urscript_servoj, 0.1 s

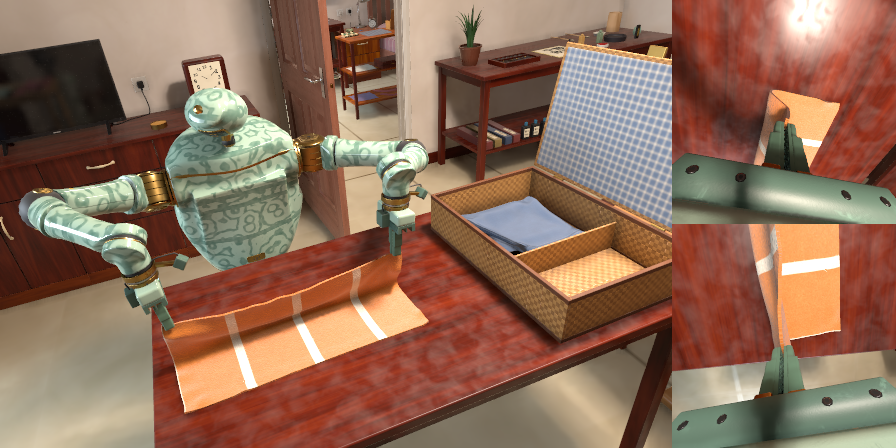R joints 138 48 -118 96 140 -92 152, 571 -261 924, 6 11 -99, 99 12 7, 3. L joints 106 55 -73 97 136 -125 -4, 566 302 922, 6 -8 -100, 100 1 6, 3. Torso joints 171. Base. Camera 1452 -129 1596, -82 26 -51, 36 93 -10
servoj([2.4095, 0.8386, -2.0651, 1.6825, 2.4385, -1.6074, 2.6552]) # right
rq_move(249) # right
servoj([1.8493, 0.9585, -1.2827, 1.6851, 2.3741, -2.1743, -0.0644]) # left
rq_move(248) # left
set_torso([0.171])
set_base([0.000, 0.000, 0.0000])

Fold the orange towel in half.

servoj([2.3709, 0.7889, -2.0565, 1.5816, 2.4549, -1.6128, 2.6212]) # right
rq_move(253) # right
servoj([1.8415, 0.9039, -1.2815, 1.5824, 2.3573, -2.1839, -0.1083]) # left
rq_move(245) # left
set_base([0.000, 0.000, -0.0002])
